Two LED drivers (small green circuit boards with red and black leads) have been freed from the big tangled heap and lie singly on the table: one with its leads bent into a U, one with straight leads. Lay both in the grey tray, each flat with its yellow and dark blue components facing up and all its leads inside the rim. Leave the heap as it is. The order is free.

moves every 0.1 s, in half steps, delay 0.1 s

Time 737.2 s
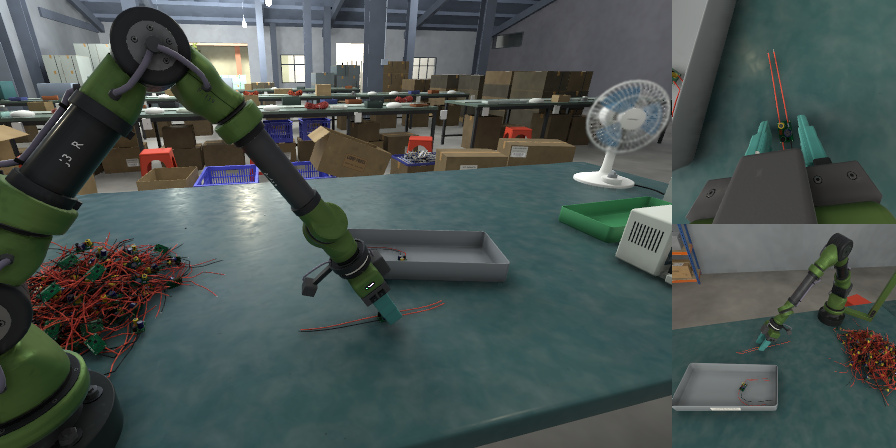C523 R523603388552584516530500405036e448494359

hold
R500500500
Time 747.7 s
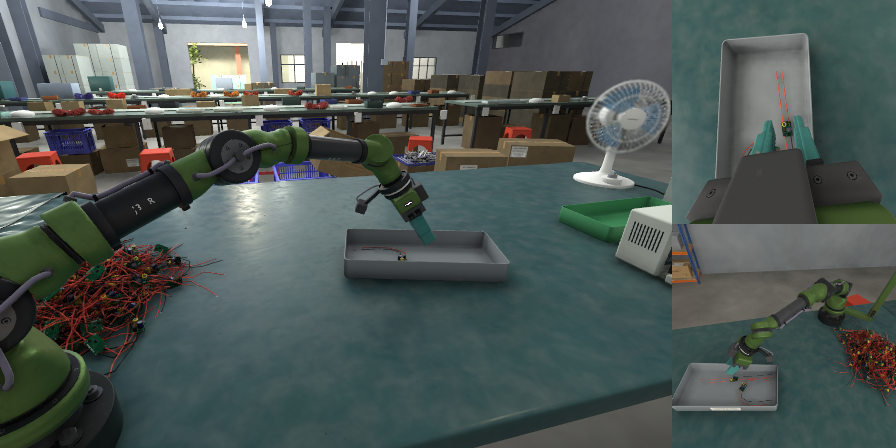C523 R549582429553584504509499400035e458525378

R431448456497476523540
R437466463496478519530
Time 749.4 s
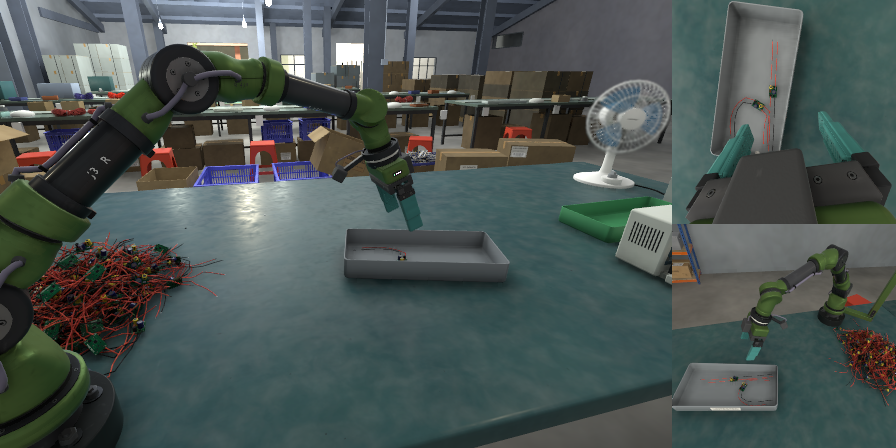C523 R533567419537592511528500404094e452502366

hold
hold
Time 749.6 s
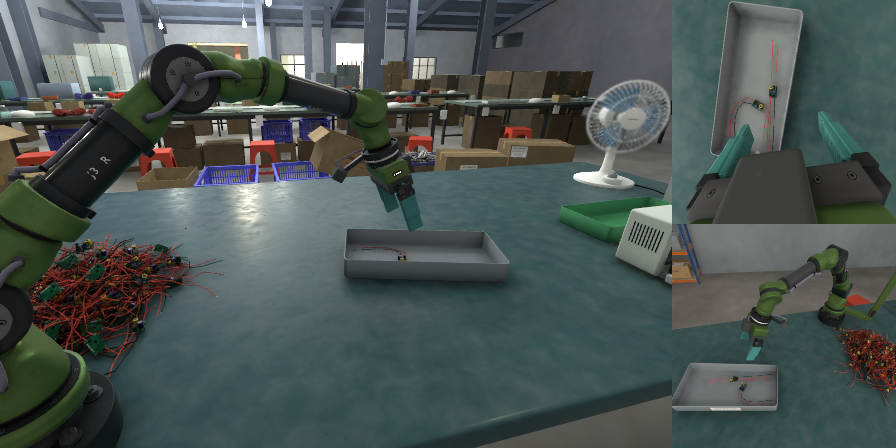C523 R533567419537592511528500404094e452502366

done
